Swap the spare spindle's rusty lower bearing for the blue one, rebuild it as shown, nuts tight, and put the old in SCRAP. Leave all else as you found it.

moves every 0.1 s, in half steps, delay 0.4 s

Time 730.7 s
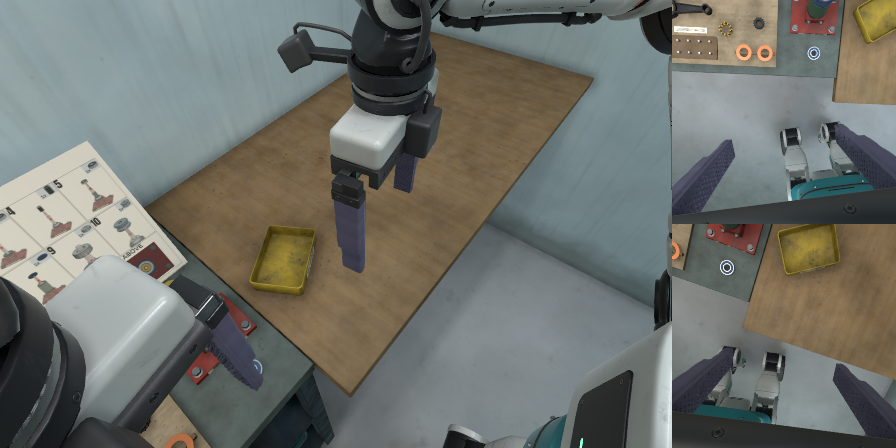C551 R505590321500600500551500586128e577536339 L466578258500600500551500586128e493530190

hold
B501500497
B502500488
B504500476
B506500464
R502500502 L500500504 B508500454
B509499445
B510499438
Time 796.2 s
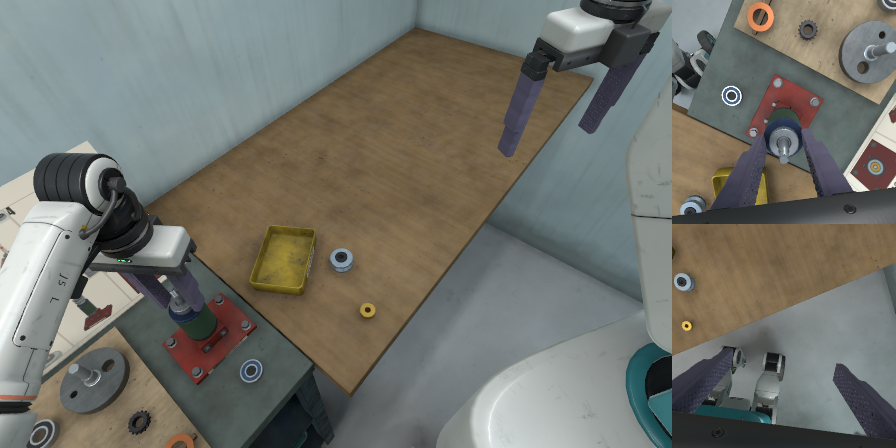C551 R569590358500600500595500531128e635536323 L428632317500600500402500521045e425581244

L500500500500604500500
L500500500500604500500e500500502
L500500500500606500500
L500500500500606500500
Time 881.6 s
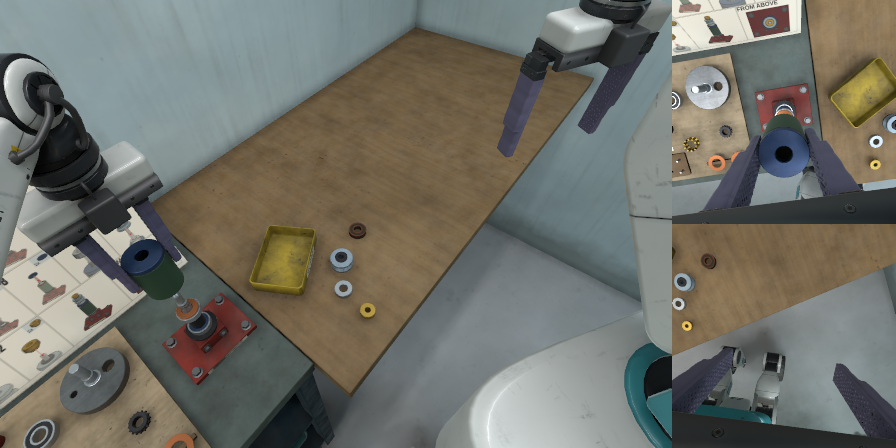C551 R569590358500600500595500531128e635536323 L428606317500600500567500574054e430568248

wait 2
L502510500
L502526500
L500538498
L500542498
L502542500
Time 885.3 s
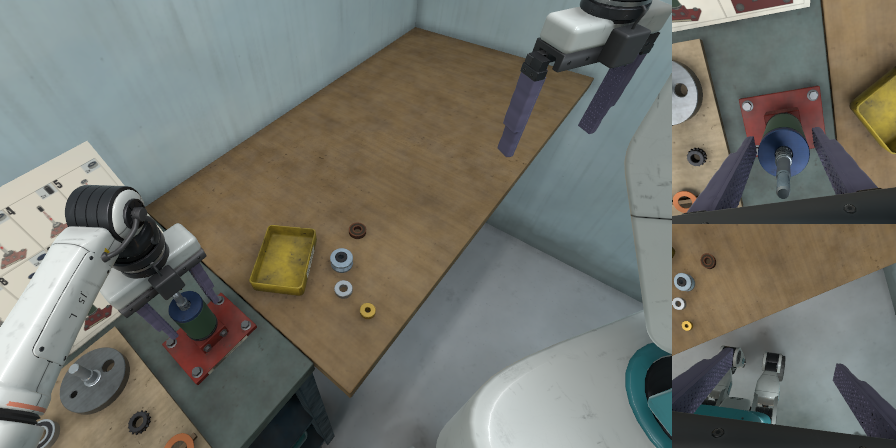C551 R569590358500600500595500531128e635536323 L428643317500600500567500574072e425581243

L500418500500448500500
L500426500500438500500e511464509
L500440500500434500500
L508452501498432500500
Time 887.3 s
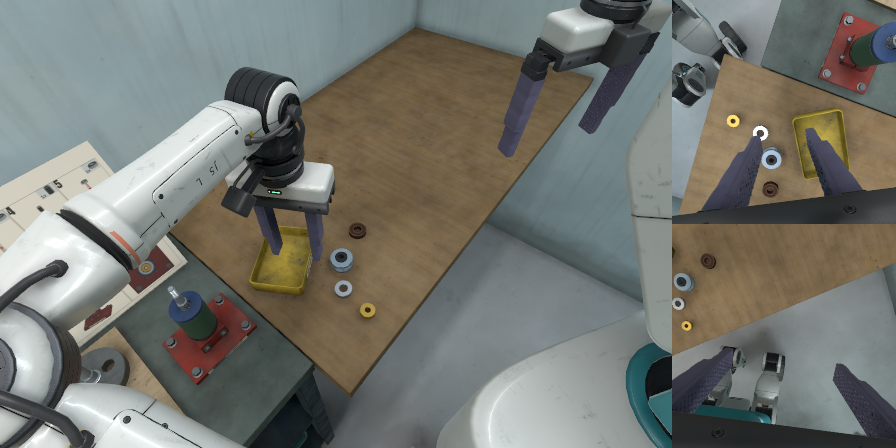C551 R569590358500600500595500531128e635536323 L477623334499600499401500515056e441555267

L521590508502484498500e498538538
L513578505e489546531
L504556504
L500534502
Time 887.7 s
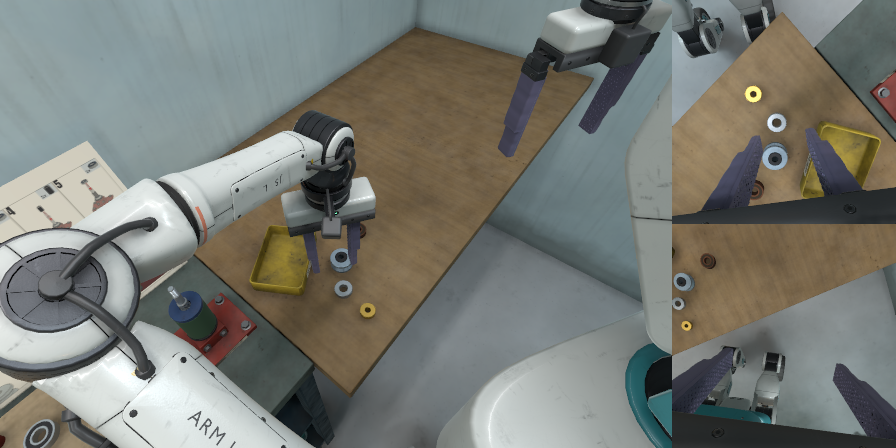C551 R569590358500600500595500531128e635536323 L490644339500600500404499472056e449555280

L500514500
hold
hold
L500508500
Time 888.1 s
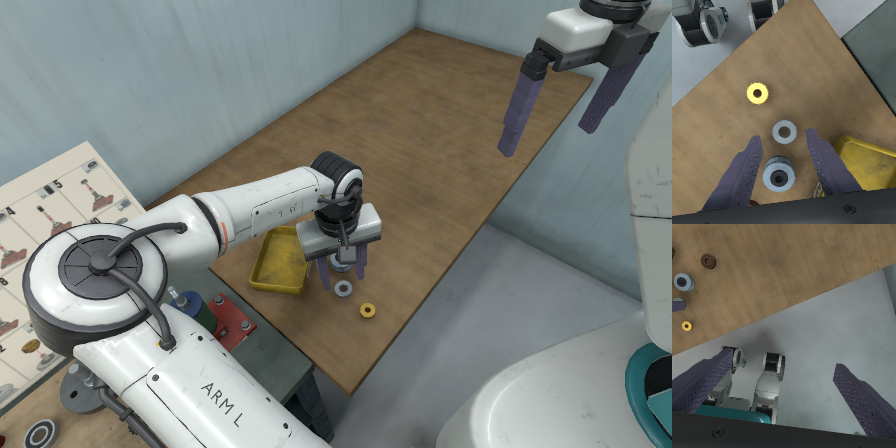C551 R569590358500600500595500531128e635536323 L492656340500600500405500470056e448562285

L500520500
L500530498
L500532500e495522509
L500526500e493526509
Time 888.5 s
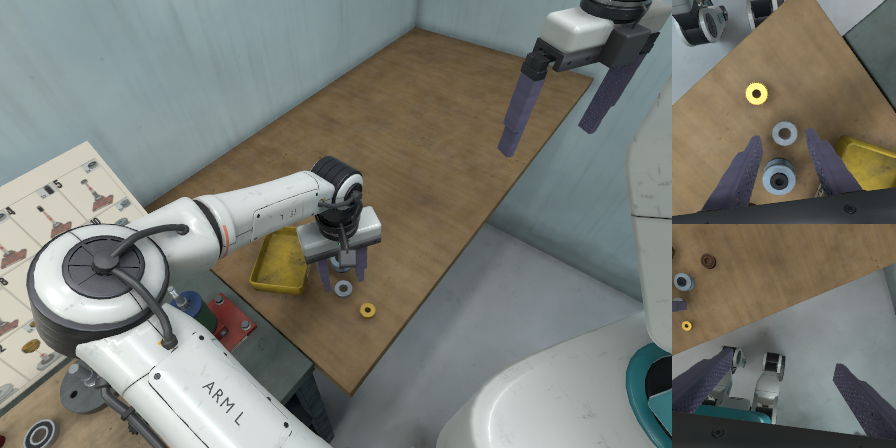C551 R569590358500600500595500531128e635536323 L492657340500600500405500470056e447562285

L498518500e492522505
L498510500e496512502
Le500504502
hold
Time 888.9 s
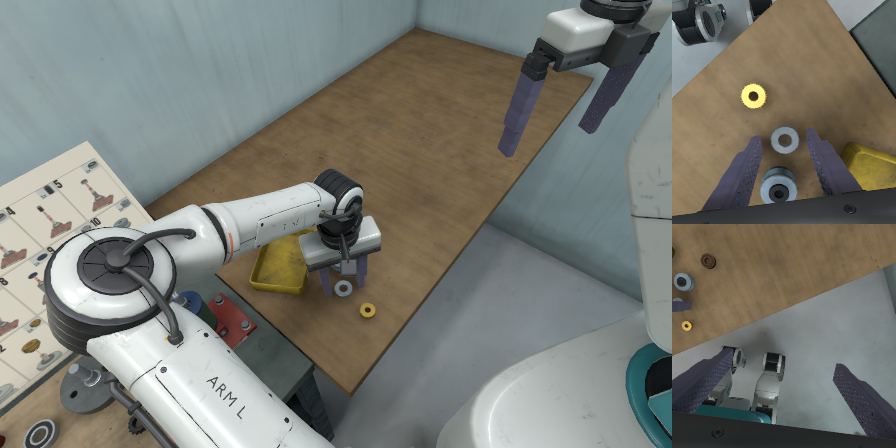C551 R569590358500600500595500531128e635536323 L492664339500600500405500470056e447567287

L500500500500500500460
L500500500500500500460
L500500500500500500460
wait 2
L500500500500500500460
hold
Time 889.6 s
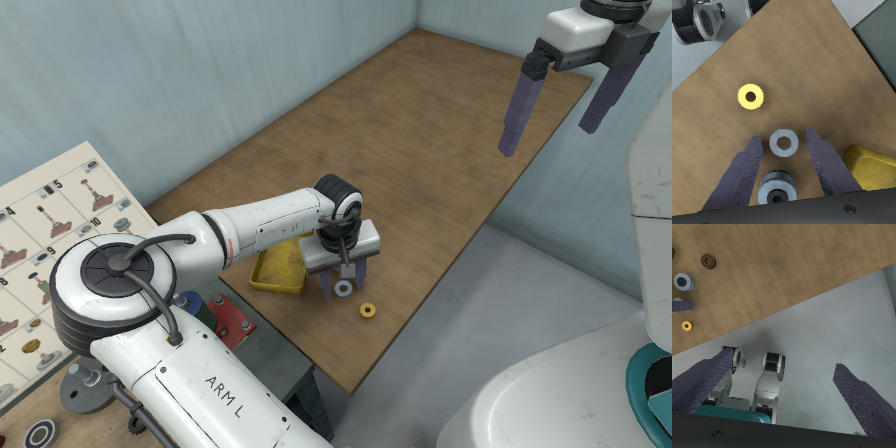C551 R569590358500600500595500531128e635536323 L492666339500600500405500470056e446569287

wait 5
L500484500
L500462500500498500500
L500438498500486500500
L494418499500472500500
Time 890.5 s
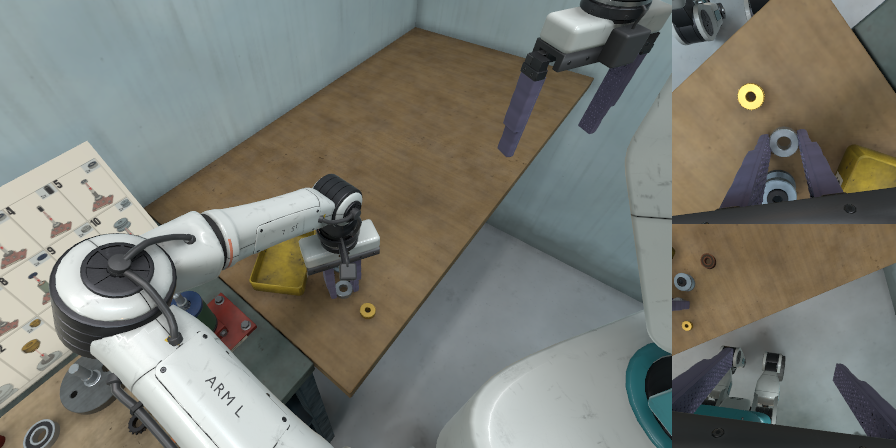C551 R569590358500600500595500531128e635536323 L492666339500600500405500470035e446568287

L485406496498454500500
L477402492498440500500
L464406488500436500500
L454412483500436500500e494462448
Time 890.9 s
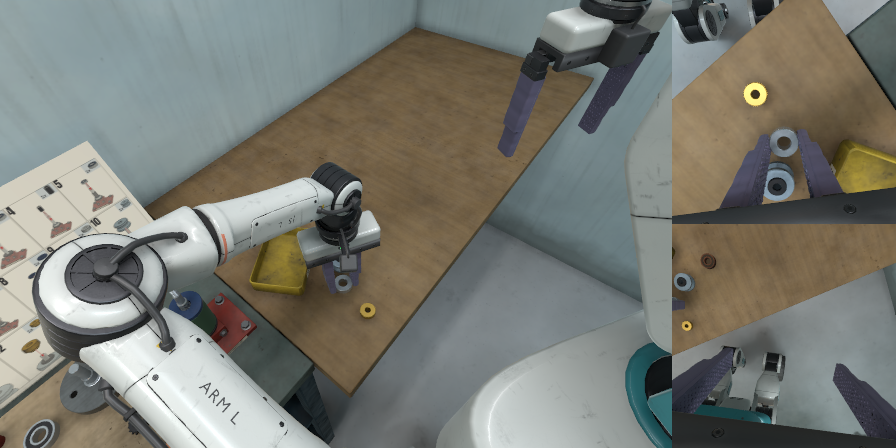C551 R569590358500600500595500531128e635536323 L492658339500600500406501465035e446565285

L444420480498436500500
L433426479498436502500
L425436476498436502500e477504452
L419446473498436500500
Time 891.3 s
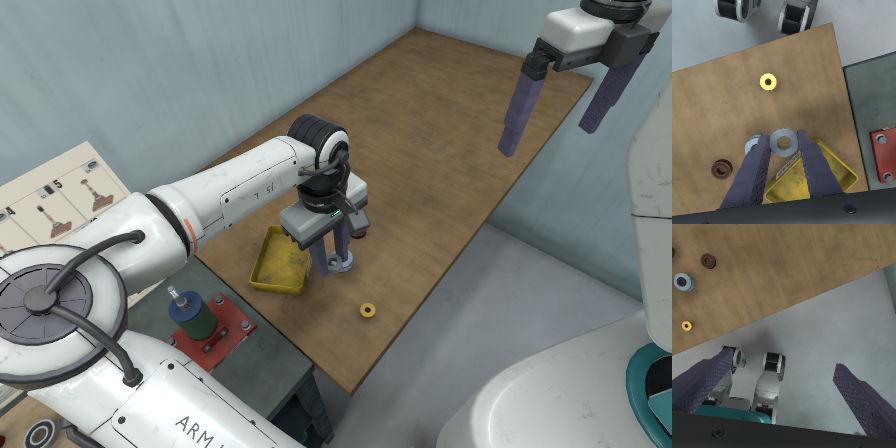C551 R569590358500600500595500531128e635536323 L486637338501600501429501430035e444557276

L412456471498434500500
L410464469498434502500
L406474470500436502500e475524458
L404482470500436502500e476530462
